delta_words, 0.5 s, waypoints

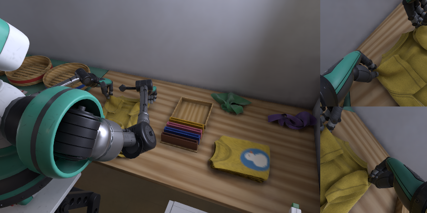R -99 807 984, 2 100 6, 2 -6 100, 0, tips 14 41 125, 21 53 126, 1 51 127, -13 47 122, -27 49 109. L -300 804 1043, 3 100 6, -53 7 -84, 0, tips 15 -39 125, 22 -53 126, 7 -52 127, -12 -47 121, -28 -49 109. Base. Camera 1680, -2 65 76, 100 3 0

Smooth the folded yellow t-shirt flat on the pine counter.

R left 4 up 65 near 23 tipaway 0t506536481i499479490m504487493r500501500l500501500 L left 12 up 64 near 15 tipaway 0t504463481i496525488m498512493r500499500l500499500 B500500500
